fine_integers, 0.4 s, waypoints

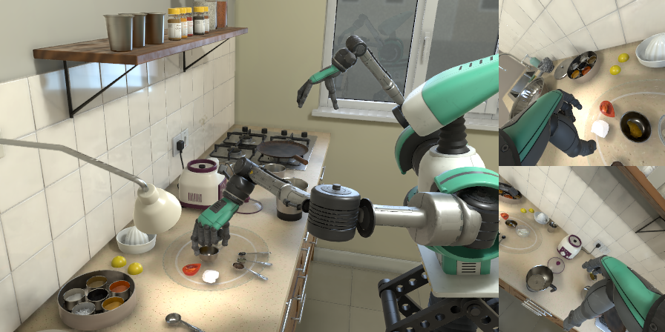R 384 -396 1218, 0 0 -100, 100 0 0, 96, tips 15 -12 123, 21 106 124, 4 106 125, -13 107 122, -28 104 102. L 626 107 942, 0 -1 -100, -72 -69 0, 45, tips 15 -6 124, 15 -88 126, 6 -43 74, -10 -40 66, -22 -39 59. Camera 371 1099 1558, 15 -92 -36, -99 -17 2
38354,-39564,121818,-22210,-22211,8,9600,1492,-1201,12307,2112,10562,12425,393,10631,12533,-1256,10666,12164,-2816,10434,10224,62570,10653,94246,28867,-12257,43,4502,1528,-558,12392,1521,-8781,12561,602,-4340,7425,-987,-3986,6597,-2152,-3913,5947

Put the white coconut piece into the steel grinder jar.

38372,-39562,121807,-22212,-22212,13,9600,1492,-1200,12307,2113,10562,12425,393,10631,12533,-1256,10666,12164,-2816,10434,10224,62675,10137,85573,28871,-12260,49,4531,1529,-526,12391,1526,-8775,12525,604,-4341,7436,-992,-3990,6604,-2135,-3911,5955
